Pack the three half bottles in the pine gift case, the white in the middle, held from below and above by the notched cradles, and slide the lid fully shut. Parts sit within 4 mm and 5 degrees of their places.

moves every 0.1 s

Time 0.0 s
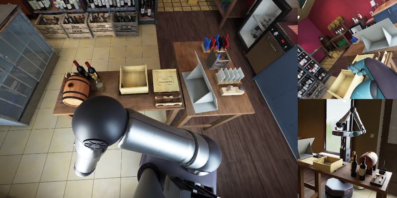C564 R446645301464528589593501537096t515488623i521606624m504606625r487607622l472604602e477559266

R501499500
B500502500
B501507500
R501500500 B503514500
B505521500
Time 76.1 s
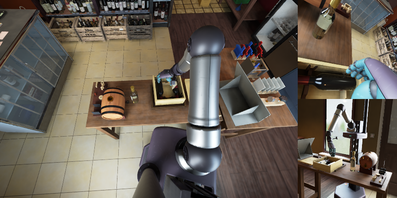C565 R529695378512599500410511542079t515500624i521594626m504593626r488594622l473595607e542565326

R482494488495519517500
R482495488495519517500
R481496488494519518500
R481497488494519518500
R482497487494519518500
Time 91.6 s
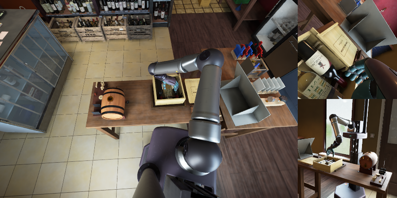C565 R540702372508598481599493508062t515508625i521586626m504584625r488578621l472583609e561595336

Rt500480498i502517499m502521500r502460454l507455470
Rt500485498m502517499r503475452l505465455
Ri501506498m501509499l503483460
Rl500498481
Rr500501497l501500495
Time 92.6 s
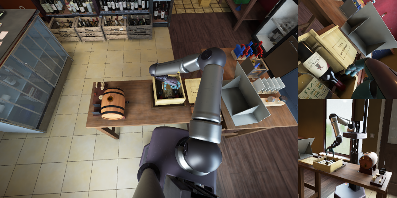C565 R543701370512598482598490514072t515504624i524588625m506593625r490540566l478539559e562592335

R539490483503478491500t500515500i500488500m500488500
R542491483504477491500t500514500i500488500m500488500
R545492482505476491500t500511500i500488500m500488500
R546494482507476491500t500509500i500488500m500488500e517479487
R547495481508476492500t500509500i500493500m500488500e519481486
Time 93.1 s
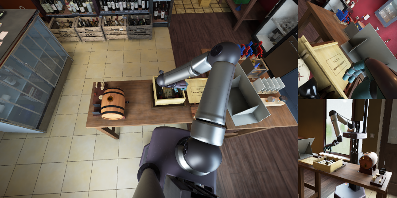C565 R560698365528596494588477542035t515522624i524569625m506574625r490540566l479539559e568582331

R547497480508476493500t500508500i500495500m500493500e522484486
R548498480508476495500t500503500m500495500
R548500480508475496500t500499500i500499500m500499500
R548502480508475498500t500507498i500495499m500495499r500500498l500500499
R547504480508475499500t500501500i500499500m500499500r499500500l501500500
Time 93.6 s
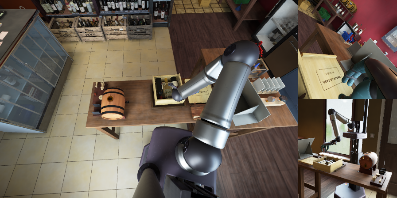C565 R579697359534593515567465565022t515528624i524564625m506566625r490540566l478539559e577577325

R546505481507475501500t501509498i499496499m500495498r500500498l500500499
R546506481506474502500t500498500i500501500m500500501r500500501l500500501
R545508482505473503500t500498500i500502500
R545509482504473503500t499496501m500502501
R544511483502473503500
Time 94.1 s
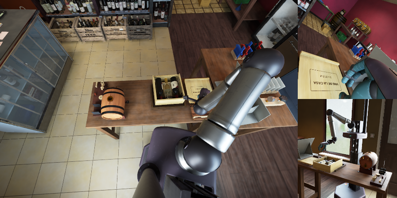C565 R597700353523592533542460581018t515530624i523564625m506564626r490540566l478539560e592578316

R543511483501473503500
R542512484499473503500
R541513484498473503500
R539516485496474503500
R536520486495476502500
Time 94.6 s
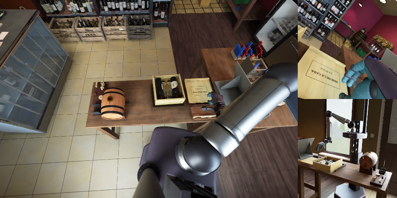C565 R613705348507592538513462591020t515530624i523564625m506564625r490540566l478539560e605580305

R528527488496481502500
R520533491497486501500
R511535494
R505531497499496500500
R501520499
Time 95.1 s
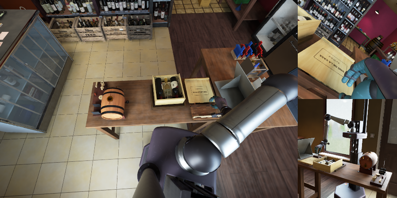C565 R621717345498594534496466594020t515530624i523564625m506564625r490540566l478539560e611592303

hold
hold
hold
R499500499
hold
R499502499
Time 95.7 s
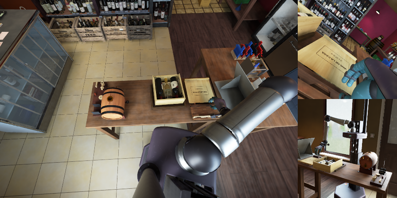C565 R621720345498594534496466594020t515530624i523564625m506564625r490540566l478539560e612594304

R499508501500499500500
R499516502
R498521502
R498521502
R498514501
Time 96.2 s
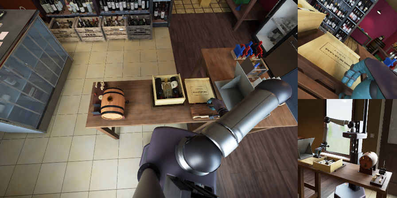C565 R620726346498594534495466594020t515530624i523564625m506564625r490540566l478539560e613600304

hold
hold
Rt500504500i500496500m500495500
hold
Rt500504500m500495500
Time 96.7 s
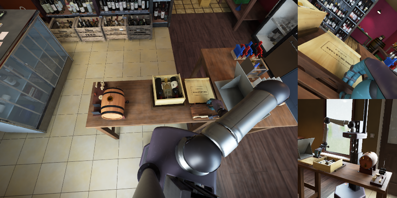C565 R620727346498594534495466594013t515533624i523561625m506560625r490540566l478539560e613602304

Rt500504500i500496500m500495500
Ri500496500m500495500
Rt500499500i500496500m500499499
R500500499t500501500i500500499m500498499
Rt501507498i500499499m500497498r500500499l501500499
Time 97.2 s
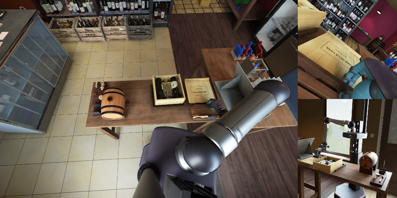C565 R620727346498594534495466594010t515533625i524558625m507558625r490540566l478539560e613602304

Rt501512497i499498499m500495498r500500497l501500497
Ri499496499
Rm499494498r500500497
Rr500500497l501500497
Rr500500497
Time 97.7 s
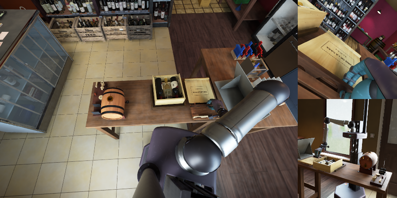C565 R621727346498594534495466594008t515535624i523558625m506557626r490540562l479539556e613602304

Rr500500497
Rr500500497l500500498
hold
hold
R499492500r499501498l500501498
R499484500
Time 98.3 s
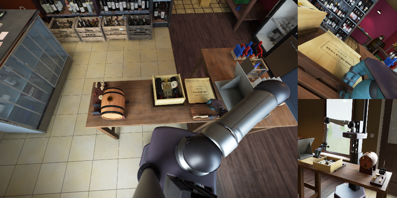C565 R621727346498594534495466594008t515535624i523558625m506557626r490540558l479540552e613602304

R499471500e497472496
R499461499499499500500
R499448499497499500500m500496498r500501499l500501499
R497439500496499500500
R490438502
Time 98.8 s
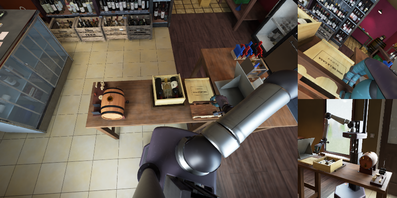C565 R620709346498595531494469595008t515535624i523558625m506557625r490541557l478541551e609586303

R480444504
R465458508500499500500i500497499r500502499l500501500
R451471511502499500500
R438483515503498500500
R431491516
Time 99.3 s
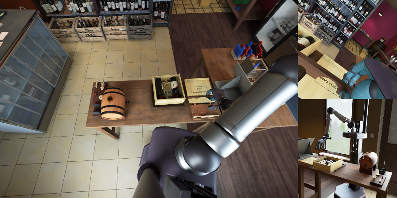C565 R605695350498595532493468594008t515535624i524558625m506557625r490543556l478542551e599569304

R428496517
R427498517499500499500
R427499517497500498500
R427500517495500498500
R426501518493500497500
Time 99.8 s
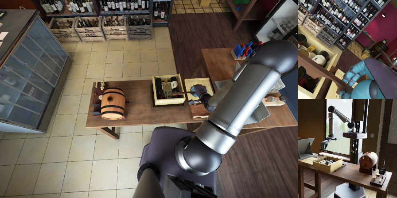C565 R576695358499595530492470595008t515535624i524558625m506557625r490543556l478542551e587567313

R427502518491500496500
R429503518489500495500
R435505516489500495500
R450509512491500495500
R468512507495500495500
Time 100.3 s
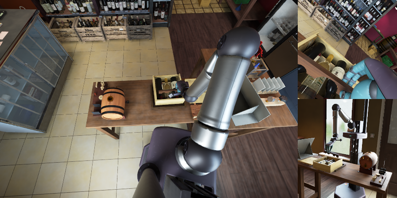C565 R552697364506598517491484598008t515535624i524558625m506557625r490543556l478542551e563563322

R484511502
R495507500499500498500
hold
hold
hold
R501500499502499500500t500510496m500497499
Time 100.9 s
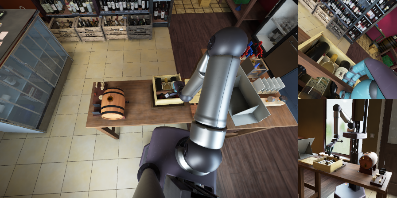C565 R549700364508598515490486598008t515535624i524558625m506557625r490543556l478542551e557565325

R501500499504498501500
R502501498505497502500
R502502498506496502500
R502505498
R501508498
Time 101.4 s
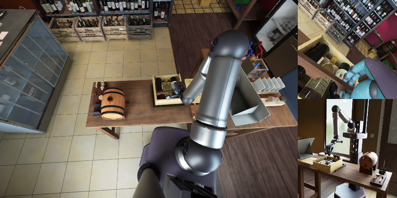C565 R550701364506597521487480597008t515535624i524558625m507557625r490543556l478542551e561568326

R501512499
R501514499
R502515499
R501513499
R500510499500500501500
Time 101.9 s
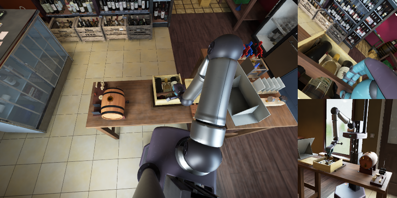C565 R550706365506597522486479597008t515535624i524558625m507557625r490543556l478542551e562574329

R498506499
R499506498500500504500
R500507499500500506500
R502510499500500508500
R502510499499500508500
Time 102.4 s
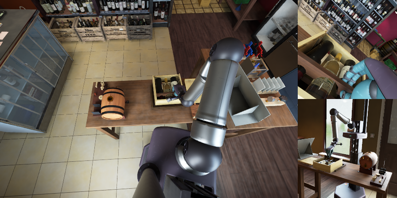C565 R550710365500598522488478597008t514535624i524558625m507557626r490543556l478542551e565578330

R503509499499500506500
R503506499500500504500
R503508499
R502510499500500502500
R501513499
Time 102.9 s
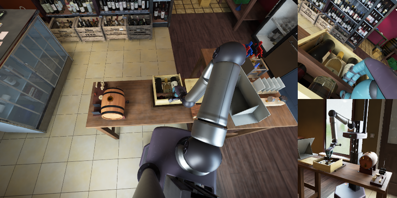C565 R550713365495598521489478597008t515535623i524558625m507558626r490543556l478542551e570582330

R501515499
R500517499500500501500t500508498i499496499m499495498
R500518499
R500517500
hold
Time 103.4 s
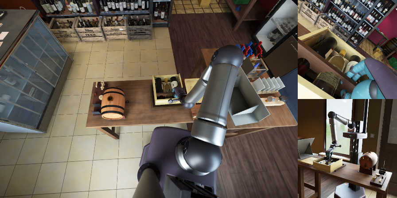C564 R550717365494597521489478597007t514537623i524559625m506558626r490543556l478542551e571586332

hold
hold
R501504500t501505499i499497499m500495498
R501501500t500502500i500499500m500498500
R501499499t500499500i500501500m500501500
R501497500t500497500i500503500m500503500
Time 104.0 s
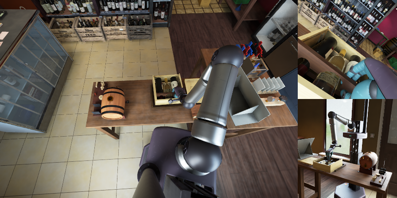C564 R550717365494598521489478597008t514536623i524560626m506559626r490543556l478542551e572586332

R501494500t500497500i500503500m500503500
R501490500
R501489500m500501500
R501490499
R500493500i500501500m500502500
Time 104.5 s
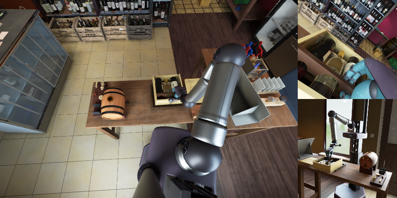C565 R551714365494598521489478597014t514533623i524563626m506562626r490543556l478542551e571583330

Rt500499501m500503500r500499502l500500503
R500498499t500498501i500501500m500502499r500498506l501498505
Rr500498506l500498503
Rt501498501r500499503l501497504
Rr500500502
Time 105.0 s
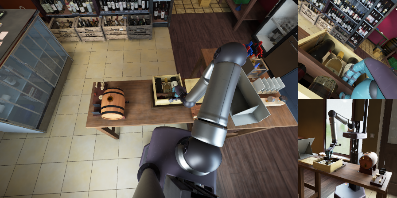C565 R550713365494598521489478597018t515531624i524564626m506564625r490541561l478539556e571582330

Rr500500502l501499504
Rt500499500
R500498498t500506500i500494500m500496500r500499504
Rl500500501
Ri500494500m500496500
R501499499t500505499i500499499m500495500
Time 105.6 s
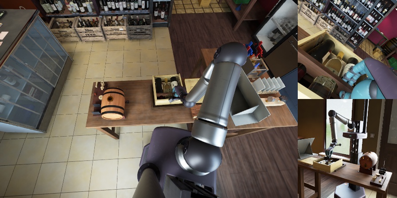C565 R550713364494598521489478597010t515534625i524559626m506560625r490540566l479539559e571582330

Rt500500499
Rt500502499i500497499m500500499
Rt500507498i499494499m500499499r500501499l500500499
Rt501512497i499492499m500497498r500500497l501500497
Rm500496498
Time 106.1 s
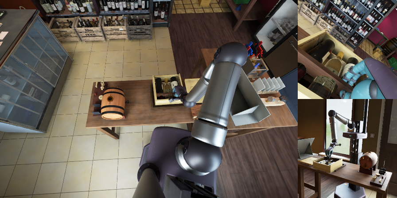C565 R551713364494598521489478597008t515536624i524559626m506559625r490540564l479539558e571582330

Ri499493498r500500497
Rr500500497l501501497
Ri498493497r500500497
Rr500500497
Rr500500497l500500498
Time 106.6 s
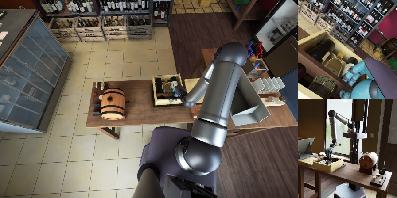C565 R551713364494598521489478597008t515536624i524558626m507559625r491540560l480540554e571582330

hold
R500499499r500501497l500500498
R500497499500500499500
R500495499500501497500
R499493499501501496500r499501499l500501499
R498492498501500495500
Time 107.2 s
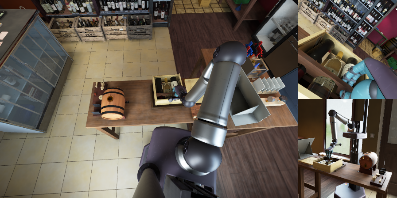C565 R551712364496598521489479597008t515536624i524558626m507558624r491541557l479540552e569581330

R498492499501500495500
R499493499i499494498r500502499l500501500
hold
R500497499500500499500
hold
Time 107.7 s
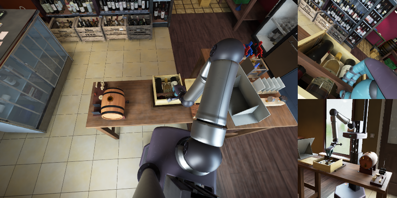C565 R550710364500598522488479597007t515536624i524558626m507558624r490543556l478541551e566578330

hold
hold
R500500499499501501500
R500500499497502502500
R500502499
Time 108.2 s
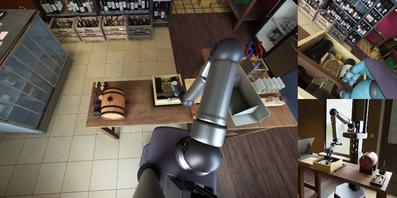C565 R550710365500598520490480597007t515536624i524558626m507558624r490543556l478541551e566578330

R501504499498502503500
R501506499
R501508499
R501509499500500501500
R501511499500499501500
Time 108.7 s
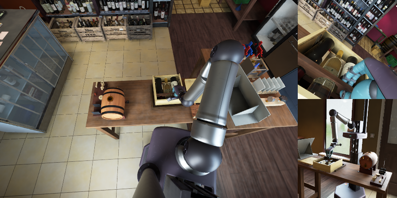C565 R550713364498598519491481598007t515536624i524558625m507558624r490543556l478541551e567580330

hold
R501505499
hold
hold
hold
